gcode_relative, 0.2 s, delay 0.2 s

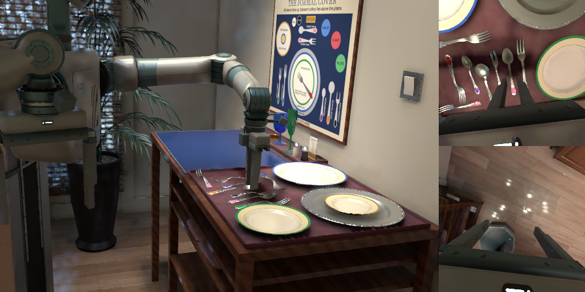R 274 -552 221, 0 0 -100, -77 -64 0, 128. L 602 94 66, 0 0 -100, 40 -92 0, 28. Base. Camera 625 -1240 532, -9 96 -26, 99 11 4

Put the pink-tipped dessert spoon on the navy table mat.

T2 G91 G1 X1.2 Y2.0 Z-11.8
